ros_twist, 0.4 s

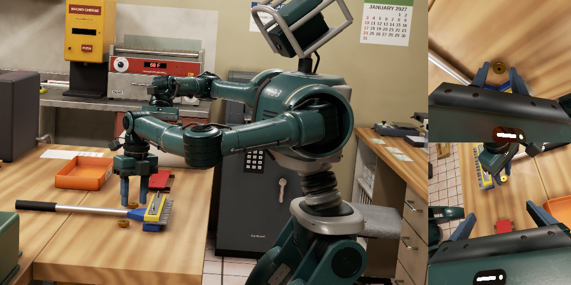R 415 -103 141, 13 65 -75, 98 -20 0, 110. L 474 55 22, 0 0 -100, -88 -47 1, 44. Base. Camera 565 1830 518, -16 -97 -18, -99 15 7

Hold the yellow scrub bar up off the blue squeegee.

right_twist: {linear: {x: 0.000, y: 0.000, z: 0.000}, angular: {x: 0.00, y: 0.00, z: 0.00}}
right_gripper: {position: 0.110}
left_twist: {linear: {x: -0.005, y: 0.010, z: 0.169}, angular: {x: -0.21, y: 0.01, z: -0.47}}
left_gripper: {position: 0.056}
cmd_vel: {linear: {x: 0.000, y: 0.000}, angular: {z: 0.000}}
